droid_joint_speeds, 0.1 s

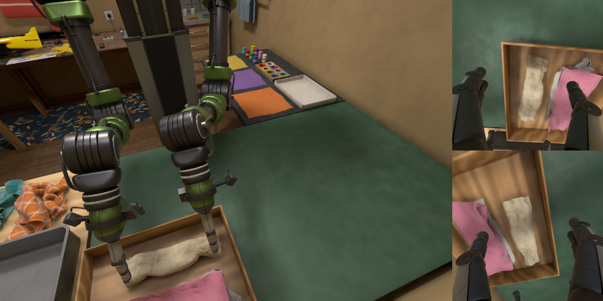R joints -6 15 104 -10 -80 -166, 601 -187 127, 0 0 -100, -99 17 0, 126, tips 0 -75 146, 12 74 147, -12 74 146. L joints -27 23 92 -17 -78 -155, 604 -10 127, 0 0 -100, 100 0 0, 126, tips 0 75 145, 12 -74 147, -12 -74 146. Torso joints 613. Base. Camera 861 -24 600, -69 20 -70, 32 95 -4

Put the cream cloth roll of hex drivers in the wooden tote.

[0.01, -0.14, 0.26, -0.09, -0.15, 0.09, 0.00, 0.000, 0.000, 0.000, 0.000, 0.000, 0.000, 0.000, 0.000, 0.000, 0.11, -0.24, 0.42, 0.03, -0.16, -0.08, 0.00, 0.000, 0.000, 0.000, 0.000, 0.000, 0.000, 0.000, 0.000, 0.000, 0.000, 0.000, 0.000, 0.00]
